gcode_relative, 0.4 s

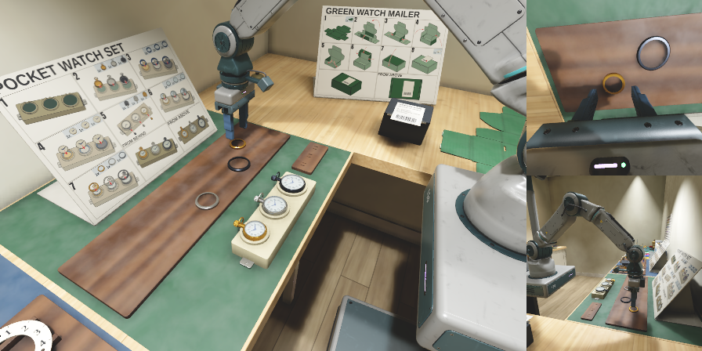R 638 -131 59, 1 1 -100, 7 100 1, 55. Base. Camera 300 467 468, 31 -71 -64, -91 -41 2

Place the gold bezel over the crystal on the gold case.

G91 G1 X-0.9 Y-0.4 Z-6.6
